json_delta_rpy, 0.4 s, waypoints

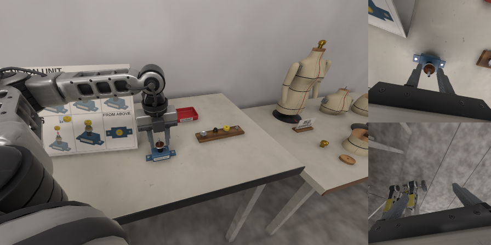R 303 -359 147, 0 0 -100, 0 -100 0, 110. L 336 331 65, 0 1 -100, 80 -60 -1, 38. Base. Head 38 36. Camera 109 54 397, 64 50 -58, 61 -79 0

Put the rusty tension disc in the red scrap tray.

{"left": {"position": {"x": -0.7, "y": 0.5, "z": 2.0}, "rotation": {"roll": 0.0, "pitch": -0.1, "yaw": 0.0}, "grip": 0.18}, "base": {"forward": -0.3, "left": -0.1, "turn_left": 0.0}, "head": {"pan": -0.1, "tilt": 0.0}}
